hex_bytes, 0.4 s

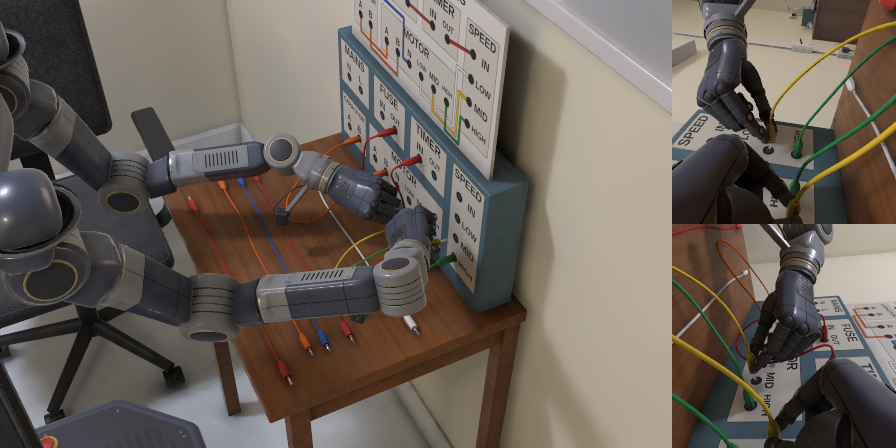R 121 1001 1010, 59 63 50, -44 -26 86, 1, tips 16 35 125, 16 58 127, 6 45 62, -10 43 56, -22 42 51. L 76 1044 1106, 79 60 7, -38 41 83, 2, tips 15 -34 125, 16 -57 126, 7 -45 62, -10 -43 56, -22 -42 51. Base. Camera 1120, -2 69 73, 100 3 0

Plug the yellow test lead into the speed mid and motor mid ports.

7867B284E7D47817D2FFF80080080080080080080080080080080080080080080079A8528627BB7D97CAFF4800800800800800800800800800800800800800800800800800800
